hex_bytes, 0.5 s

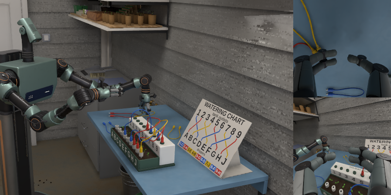R -136 496 1841, 69 0 72, 72 0 -69, 28, tips 0 -23 129, 12 22 130, -12 22 130. L 9 788 2289, 0 100 0, 45 0 -89, 23, tips 0 21 129, 12 -19 130, -12 -19 130. Base. Camera 842, 1 28 96, 100 -2 0

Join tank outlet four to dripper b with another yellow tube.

8017F181D800800800C7A8008008008008008008008008008127EE80E7F67FF800D10800800800800800800800800800538B8B804
